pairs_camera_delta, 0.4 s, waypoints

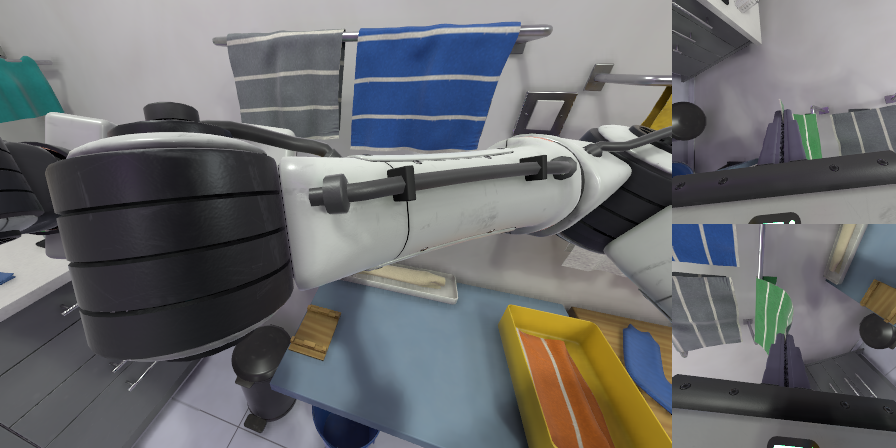R -75 -23 343, -10 -11 99, -11 99 10, 2. L -267 -51 383, -21 -12 97, 11 -99 -10, 2. Base. Head 0 32. Camera 576, 0 -85 -53

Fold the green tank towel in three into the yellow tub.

R: position x=-8 y=+0 z=-32 rotation rx=-4.8 ry=-1.2 rz=+0.4 grip=-2 | L: position x=-9 y=+3 z=-33 rotation rx=-4.6 ry=-1.3 rz=+0.6 grip=-2 | base forward=+0 left=+0 turn_left=+0.0
